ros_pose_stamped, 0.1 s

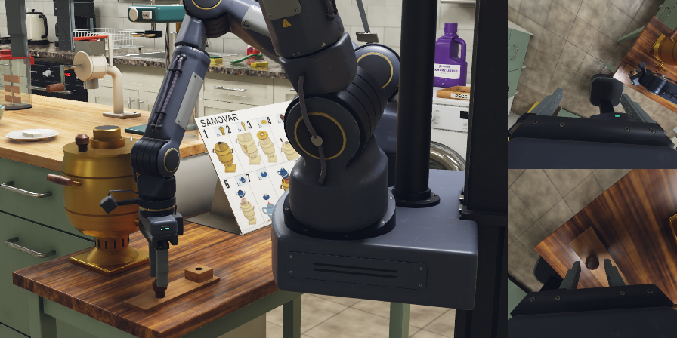R 426 -45 771, 0 0 -100, 59 -81 0, 44. L 461 244 1214, 0 0 -100, 0 -100 0, 110. Base. Camera -104 1183 1289, 26 -94 -23, -96 -27 0
right_pose: {position: {x: 0.4265, y: -0.0454, z: 0.7712}, orientation: {x: -0.950, y: -0.311, z: 0.000, w: 0.001}}
right_gripper: {position: 0.0444}
left_pose: {position: {x: 0.4608, y: 0.2441, z: 1.2141}, orientation: {x: 1.000, y: 0.000, z: -0.001, w: 0.000}}
left_gripper: {position: 0.1100}
base: {forward: 0.0000, left: 0.0000, turn_left: 0.000}

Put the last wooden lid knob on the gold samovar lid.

right_pose: {position: {x: 0.4264, y: -0.0453, z: 0.7585}, orientation: {x: -0.950, y: -0.311, z: -0.001, w: 0.001}}
left_pose: {position: {x: 0.4607, y: 0.2442, z: 1.2141}, orientation: {x: 1.000, y: 0.000, z: 0.000, w: 0.000}}
